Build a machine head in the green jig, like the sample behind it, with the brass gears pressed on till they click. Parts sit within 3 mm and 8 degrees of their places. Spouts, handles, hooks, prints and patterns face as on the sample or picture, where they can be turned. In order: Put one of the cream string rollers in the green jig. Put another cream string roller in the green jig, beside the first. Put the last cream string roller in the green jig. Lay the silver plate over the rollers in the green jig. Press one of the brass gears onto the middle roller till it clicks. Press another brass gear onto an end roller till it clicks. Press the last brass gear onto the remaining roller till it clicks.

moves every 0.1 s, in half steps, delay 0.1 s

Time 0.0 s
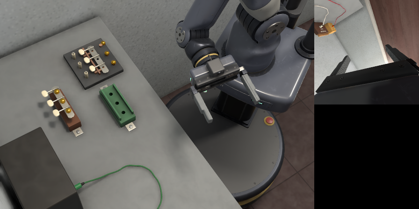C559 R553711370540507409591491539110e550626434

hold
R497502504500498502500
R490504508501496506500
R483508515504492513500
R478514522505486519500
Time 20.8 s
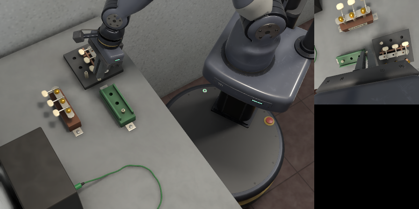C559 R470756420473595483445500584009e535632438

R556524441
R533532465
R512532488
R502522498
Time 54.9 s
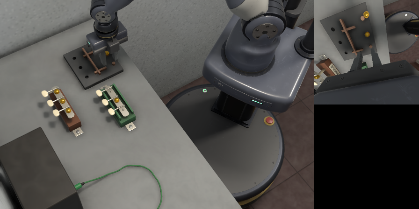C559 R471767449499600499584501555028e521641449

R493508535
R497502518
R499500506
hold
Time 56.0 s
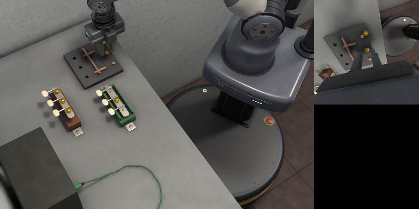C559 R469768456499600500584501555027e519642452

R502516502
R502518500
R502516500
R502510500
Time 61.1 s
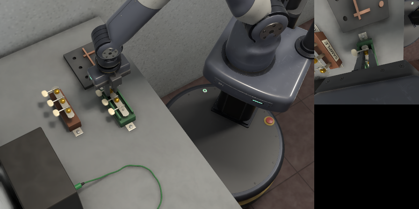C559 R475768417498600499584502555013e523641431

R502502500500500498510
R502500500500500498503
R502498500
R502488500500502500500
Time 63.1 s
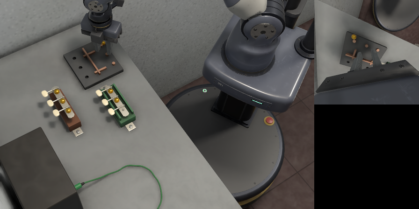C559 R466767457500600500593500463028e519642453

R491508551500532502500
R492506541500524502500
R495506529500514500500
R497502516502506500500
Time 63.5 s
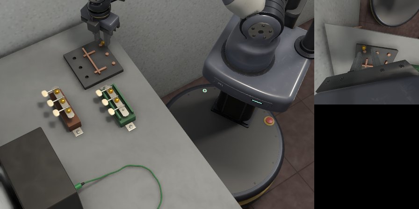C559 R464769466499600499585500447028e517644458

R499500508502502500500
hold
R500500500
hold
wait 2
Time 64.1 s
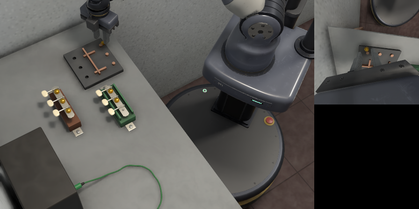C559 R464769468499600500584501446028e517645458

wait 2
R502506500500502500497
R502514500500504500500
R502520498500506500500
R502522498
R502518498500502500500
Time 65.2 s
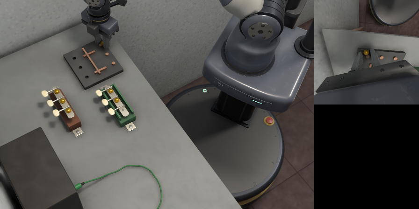C559 R464774468499600500582501443025e514648459

hold
hold
hold
hold
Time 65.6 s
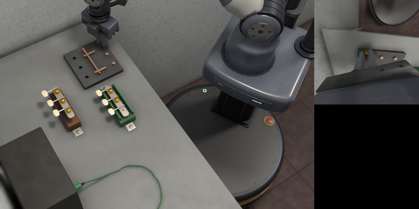C559 R464774468499600500582501443013e514648459

hold
R500490498
R500476498500496500500
R502458498500488500500
R503446492500480500500
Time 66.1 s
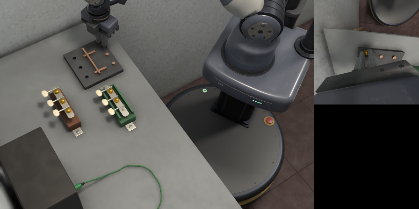C559 R464771467499600500584501445013e517645458

R512450470500472500500
R518466444500466500500
R523482431500464500500
R524494425498464500500
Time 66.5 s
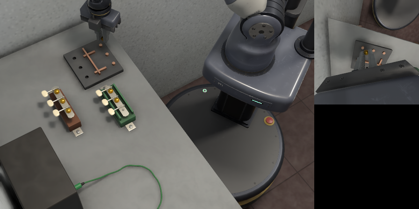C559 R467762459499600500594501465013e523639452

R524500425498464500500
R524500425500464500500
R524500425500466500500
R526500425498466500500
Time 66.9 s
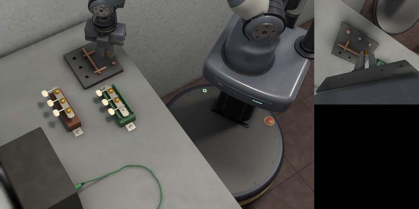C559 R472762443499600500600501492013e525637444

R526498425498464500500
R524498423500464500500
R522500425500466500500
R524500425498464500500
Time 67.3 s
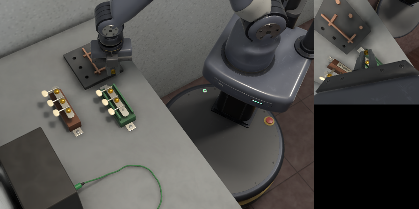C559 R477762426499600500598501519013e528636435

R526500427498464500500
R526500427500466500500
R523500429500468500500
R520504437498470500500
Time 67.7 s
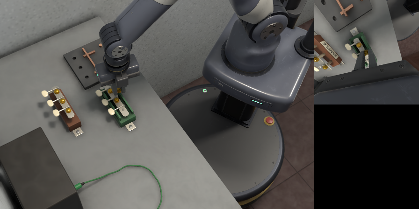C559 R483762410499600500590501544013e531636427

R514510456498480500500
R509514475500492500500
R504512489500498500500
hold
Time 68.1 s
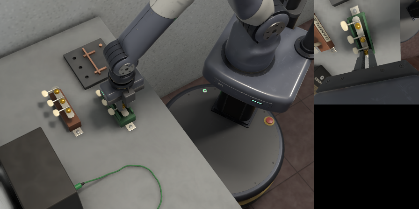C559 R485764401499600500584501555013e530638423

hold
R500500502
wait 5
R502498502
hold
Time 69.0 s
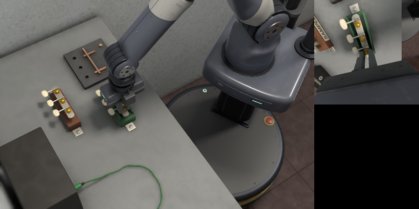C559 R485765401499600499584501555013e530638423

hold
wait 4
R500504502
R500508502
R502510502
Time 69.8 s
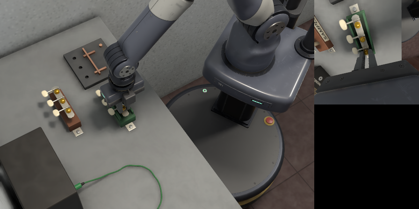C559 R485766401499600499584501555013e529638423

R502506500
R502502500
hold
hold
R500508500
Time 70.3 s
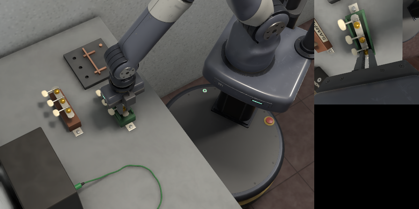C559 R486767401499600499584501554013e529639423

R502518502
R502522502
R504528503
R504530501
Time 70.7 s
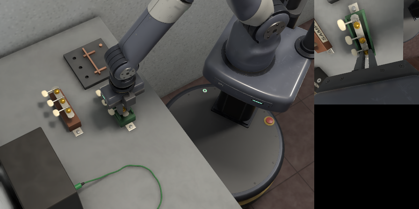C559 R485767401499600499584502554013e528639422

hold
hold
R502514502
R502502500500498498510
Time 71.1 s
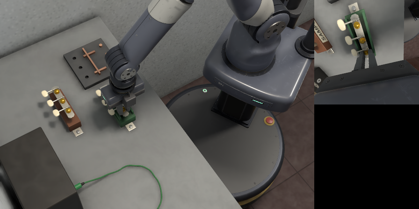C559 R485768401498600499584502554013e528639422

R502500500500500498503
R500496500
R500488500
R500474500
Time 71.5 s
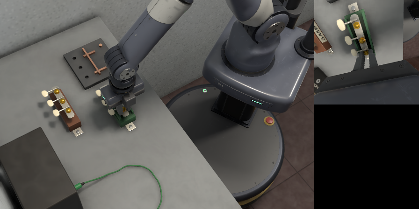C559 R485768401500600500584500555015e528639423

R500446500
R502430502500500500540
R504422509500500500540
R507424518500500500540
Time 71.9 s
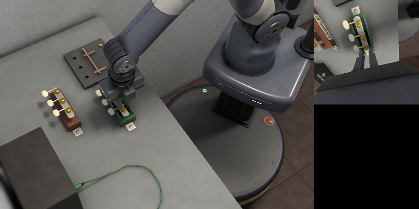C559 R486756402499600500584501555021e537632427

R510450524500500500540
R509476526500500500540
R507494518500500498540
R504498509500500498540
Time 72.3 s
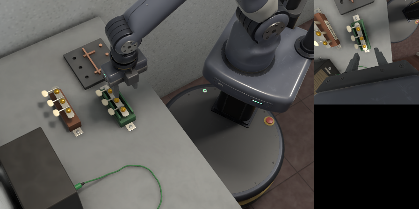C559 R487746406499600499584501555057e543629431

R502500502500500500540
R502500502500500500540
hold
R500500500
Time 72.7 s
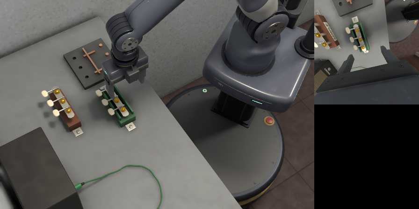C559 R488746407500600499584500555093e543629432

hold
hold
hold
hold
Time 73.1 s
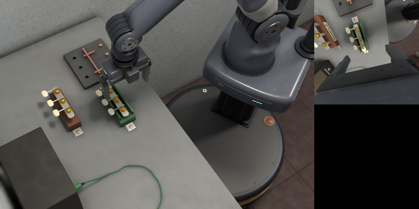C559 R488746407500600499584500555110e543629432

hold
hold
hold
hold
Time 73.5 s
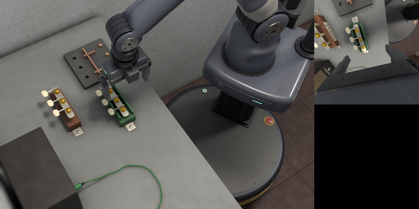C559 R488746407500600499584500555110e543629432

hold
hold
hold
hold
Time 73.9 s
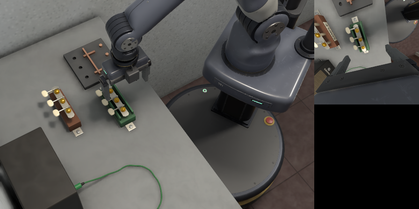C559 R488746407500600499584500555110e543629432

done
